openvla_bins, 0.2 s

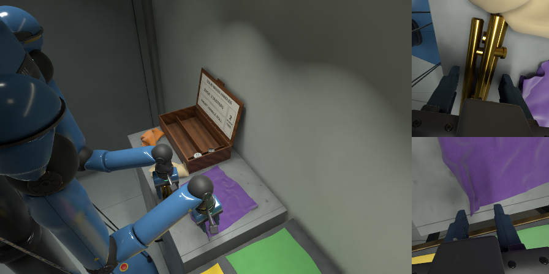R 14 305 896, 13 71 70, 88 -41 25, 40. L -157 232 1062, 0 76 64, 96 -18 21, 60. Base. Camera 880, 0 -76 -65

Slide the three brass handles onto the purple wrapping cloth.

128 128 128 128 128 128 109 128 128 128 128 128 128 55 128 128 128
